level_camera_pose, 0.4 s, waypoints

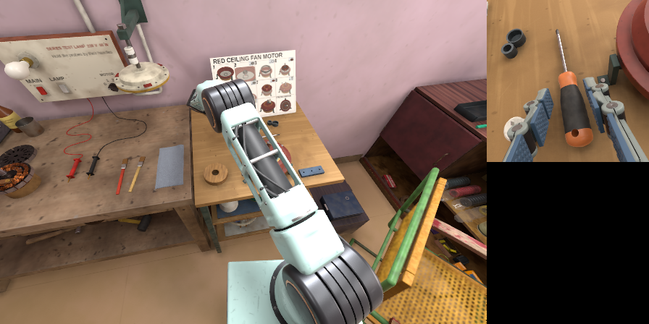R 27 616 665, 69 71 17, 24 0 -97, 43. Base. Camera 670, 0 78 62, 100 0 0
R507654416569571517524500403043 B500500500

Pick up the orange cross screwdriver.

R507660416569571517524500403043
